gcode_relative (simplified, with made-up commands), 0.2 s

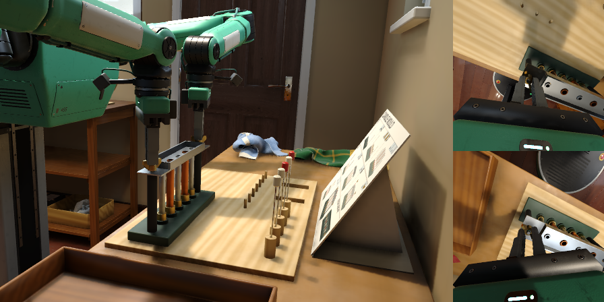R 429 -206 188, 0 1 -100, -58 81 0, 14. L 428 65 188, 0 0 -100, 26 -97 0, 13. Base. Camera 778 -922 387, -26 94 -22, 96 28 4

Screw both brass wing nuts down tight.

T1 G91 G1 X0.4 Y0.3 Z0.1 A0.1 B0.0 C22.2 S53.8
T2 G91 G1 X0.0 Y0.0 Z0.0 A0.0 B0.0 C22.8 S53.6
